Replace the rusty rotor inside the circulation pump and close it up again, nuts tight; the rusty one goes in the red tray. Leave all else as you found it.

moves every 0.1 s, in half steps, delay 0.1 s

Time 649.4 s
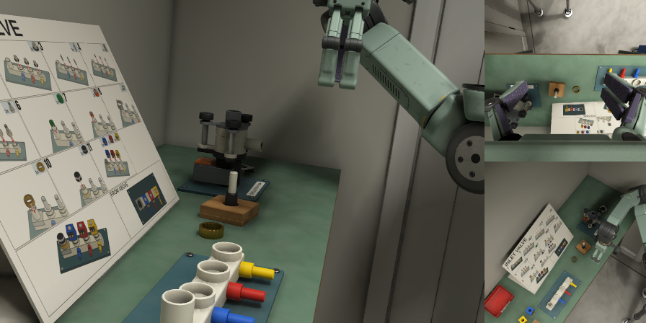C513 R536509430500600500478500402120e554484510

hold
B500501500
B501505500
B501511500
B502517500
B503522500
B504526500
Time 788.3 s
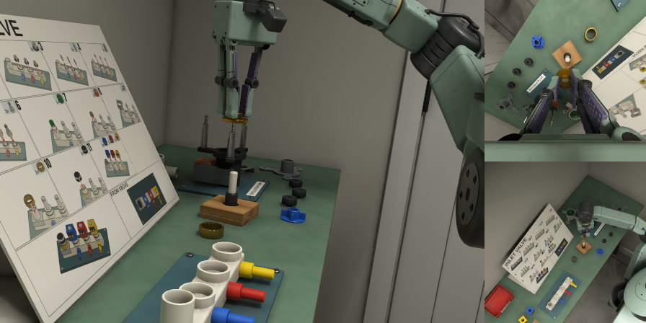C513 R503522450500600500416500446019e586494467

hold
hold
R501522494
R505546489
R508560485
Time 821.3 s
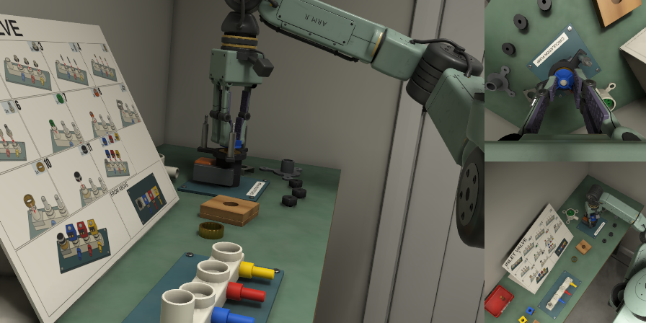C513 R502539488500600500421500439033e587504470

hold
hold
R498476500500500500537
R496448501500502500500
R484424500500504500500
R470418502500504500500
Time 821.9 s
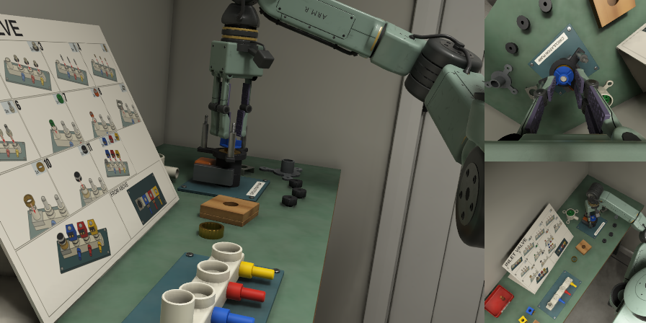C513 R501532488500600500420500440040e583499469

R444436504502504500500
R424470505502504500500
R412512504500504500500
R410540507500506500500
R416560506
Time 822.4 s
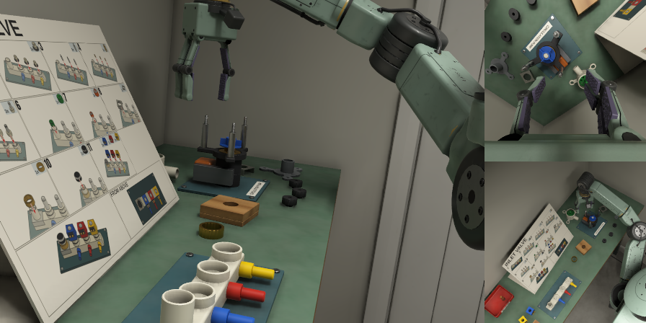C513 R484523489500600499418500443070e562496466

R422568505502504502500
R432570504502504502500
R448564503502504502500
R468550504
R486536502
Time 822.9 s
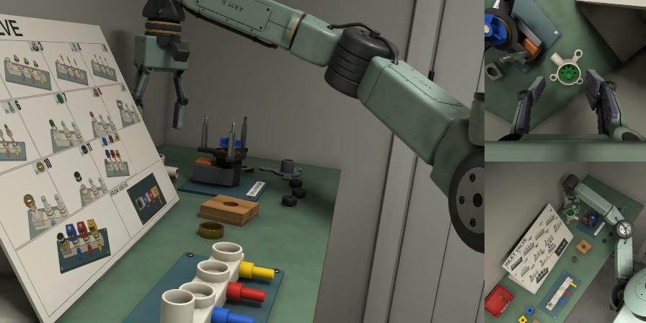C513 R466539490500600500416500446070e549504465

R496518501
R500506500500500500500
hold
hold
R502510500
R502522500
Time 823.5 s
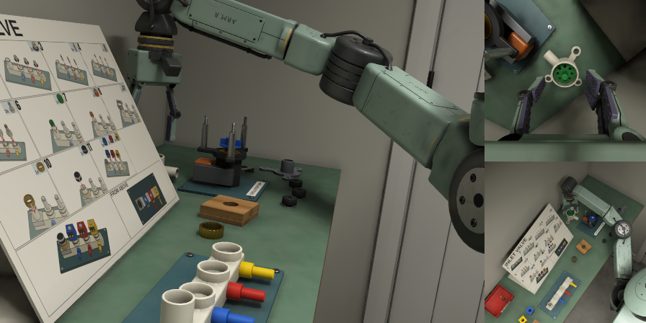C513 R465543490500600500416500446070e549505466

R500528500
R500528500
R500526500
R502526500
R500524500
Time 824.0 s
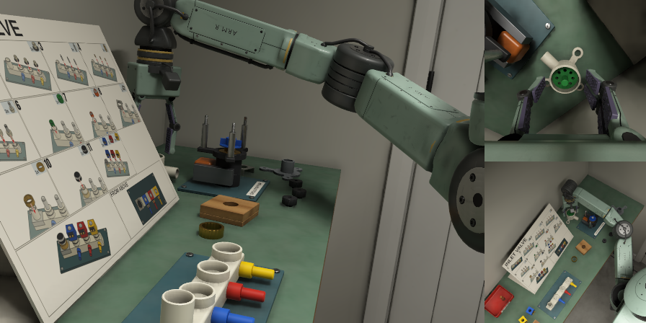C513 R466550490500600500416500446070e551509467

R500520500500500500481
R500514500
R500506500
hold
hold
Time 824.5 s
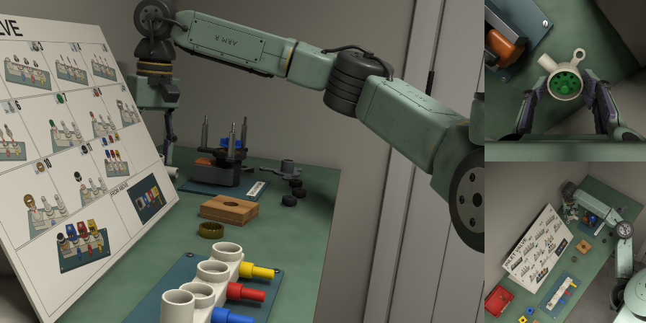C513 R466554490500600500416500446057e551510468

hold
R500500500500500500492
hold
hold
R500474500
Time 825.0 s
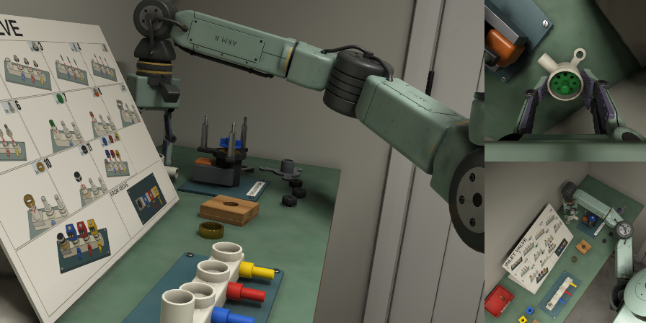C513 R466554490500600500416500446057e551510468

R502446500
R506416499
R514402498
R526396498
R540400498
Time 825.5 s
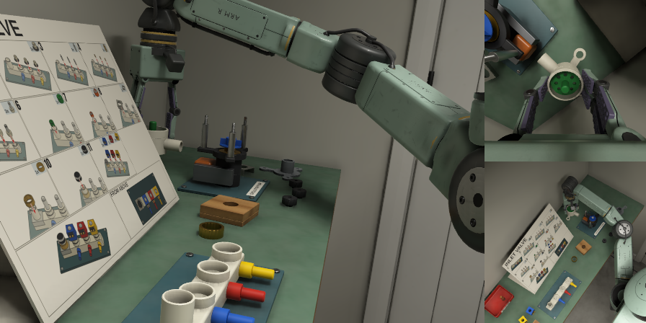C513 R468535490500600500416500446056e551500464

R560412498
R576426495
R592448495e586468506
R600470494
R598496494
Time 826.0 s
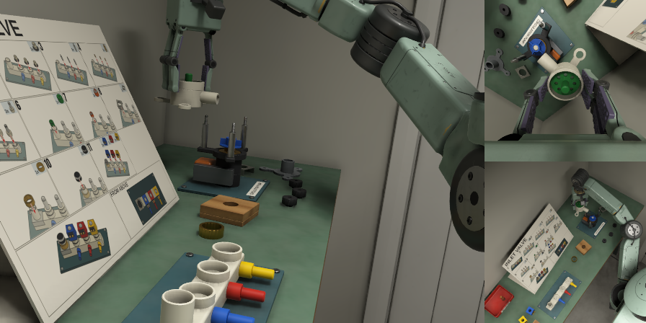C513 R487516489500600501416500446056e569491465

R584514496e583524515
R556526498
R530526500
R510518499
hold
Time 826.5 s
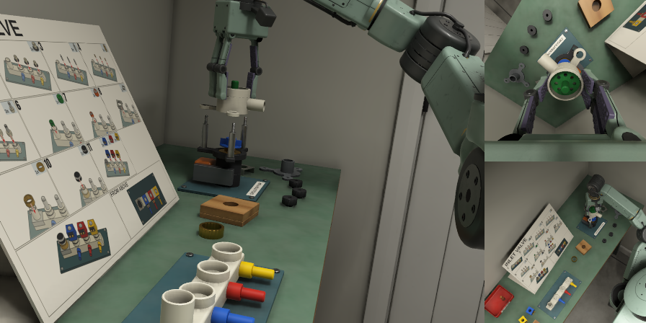C513 R503520488500600500416500446056e583495467

hold
R500500500
hold
R500502500
R500506500
R502508500
R502510500
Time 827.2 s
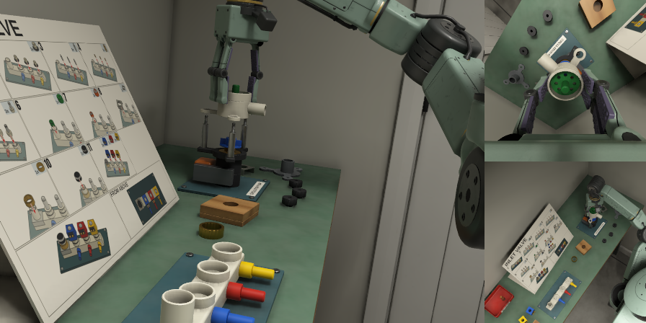C513 R503521488500600500416500446056e583496468

R500512500
R500512500
R500512500
R500510500
R500510500
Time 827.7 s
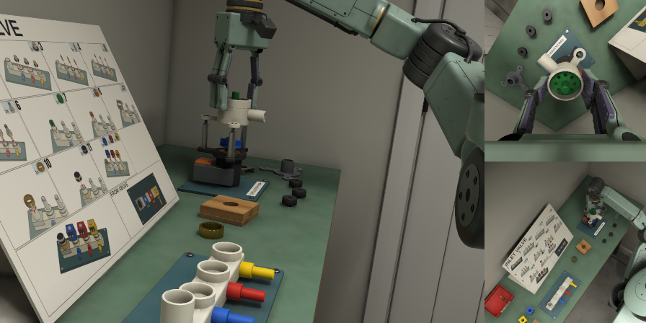C513 R503524488500600500416500446056e584498468

R500512500
R500512500
R500512500
R500512500
R500510500
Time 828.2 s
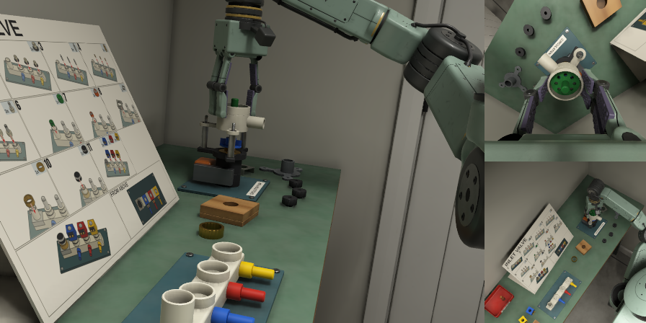C513 R503527488500600500416500446056e585499469

R500510500
R500512500
R500512500
R500510500
R500510500
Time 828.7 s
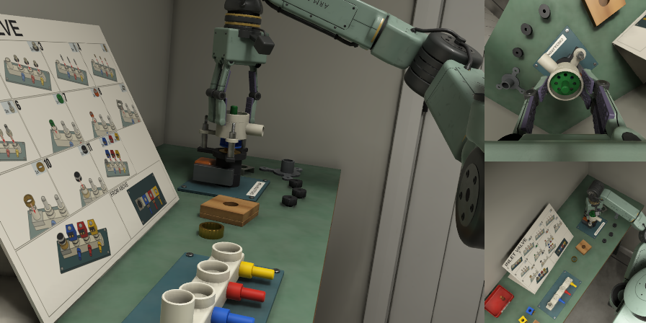C513 R503530488500600500416500446056e585501469

R500512500
R500512500
R500512500
R500510500
R500510500
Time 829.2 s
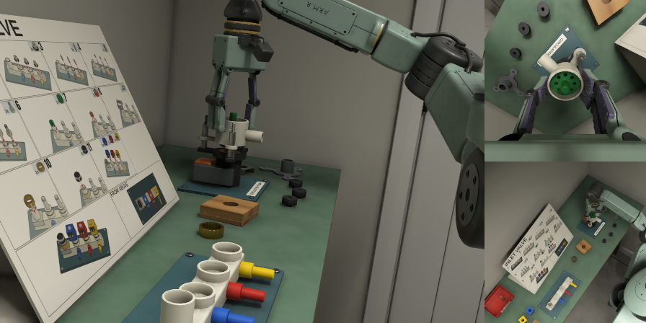C513 R503534488500600500416500446056e586502470

R500510500
R500512500e506496499
R500512500e508492497
R500510500e506494497
hold
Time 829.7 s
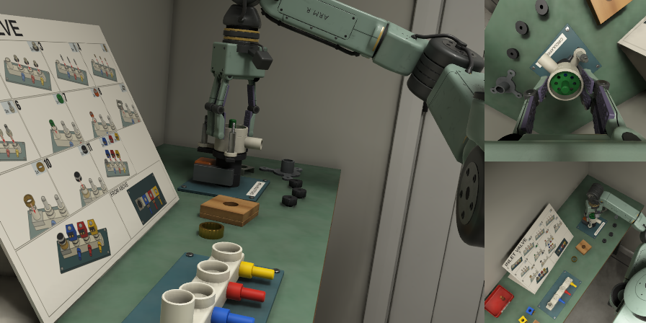C513 R503537488500600500416500446056e587502470

hold
R500504500500500500514
hold
hold
hold
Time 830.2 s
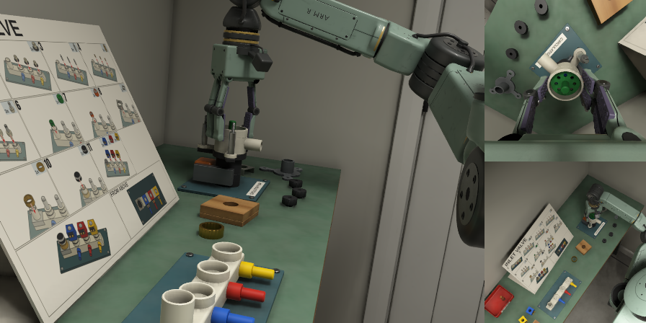C513 R503537488500600500416500446063e587502470

hold
hold
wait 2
R500476500
R503450504
R512428514500502500500
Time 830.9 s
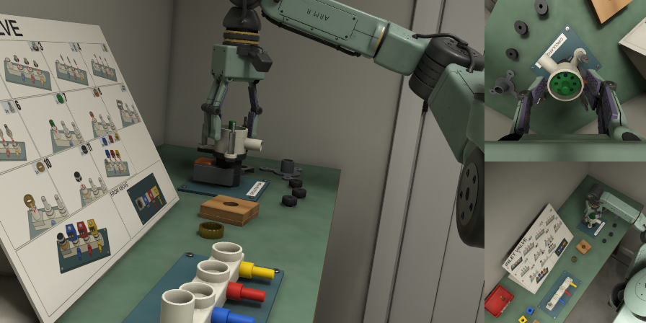C513 R503534488500600500416500446071e586500469

R527424531500504500470
R544448552500504500500
R558482567500504500500
R563512576500504500500
R565530578500506500500
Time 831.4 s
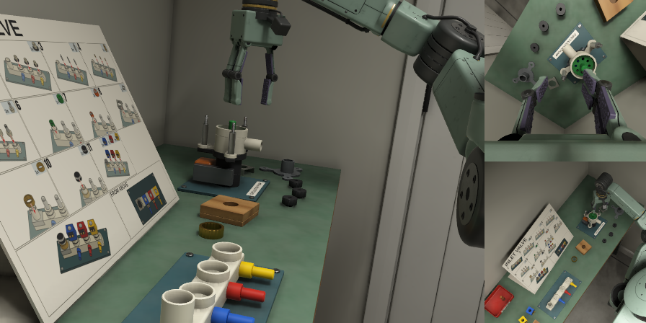C513 R513522501500600500414500449053e590497467

R561544572
R558554571502504500500
R552560565502504500500
R549566558500506498500
R541570549
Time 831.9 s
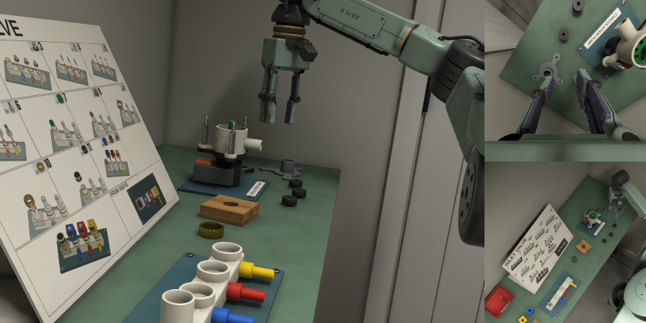C513 R528535519500600500412499452041e597505469

R532566538502504500500
R517548522
R510532511
R503516504
R500506500
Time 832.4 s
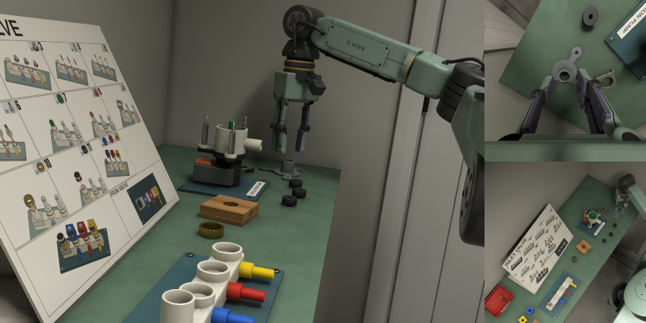C513 R534548527500600500411500455041e600511470

hold
hold
R500510500
R500520500
R502526500
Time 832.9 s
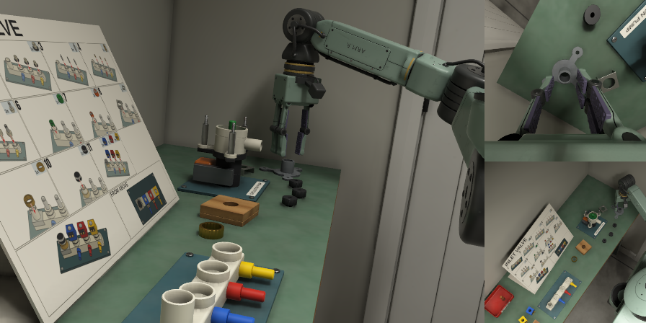C513 R534550526500600500411500455041e601512470

R502526500
R500524500
R500520500500500500481
R500512500
hold
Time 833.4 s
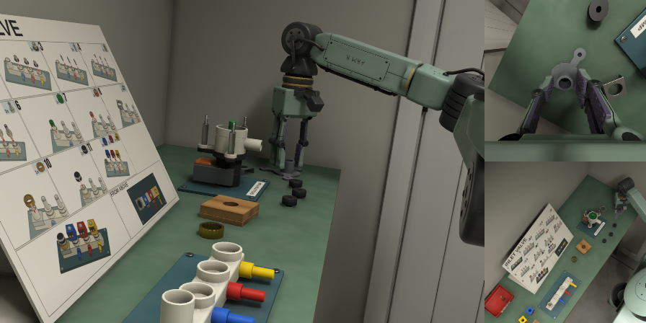C513 R534556526500600500411500455039e602515471

R500502500
hold
hold
hold
R500500500498500500493
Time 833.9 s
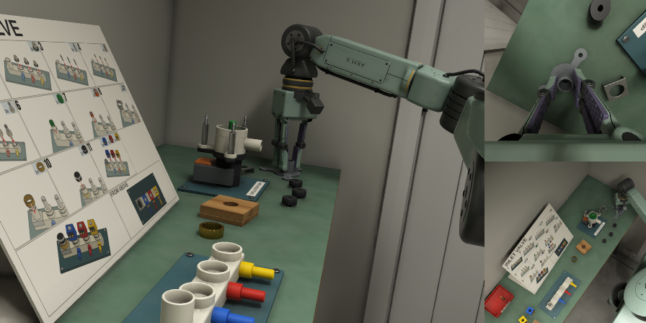C513 R534556526500600500411500455026e602515471

R500500500498500500504
hold
hold
R500478498
R497452496500498500500
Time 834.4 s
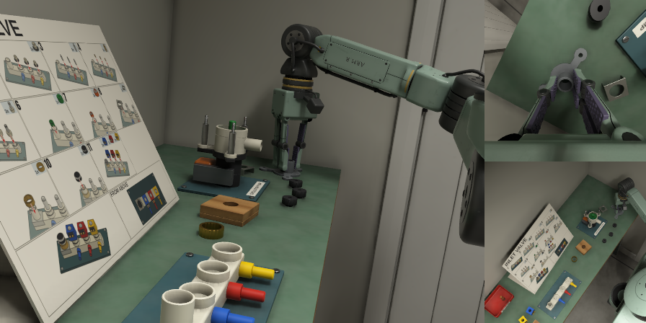C513 R534556526500600500411500455026e602514471

R490424489
R485412482500496500500
R476410471500494500500
R466418462
R457428450500496500500
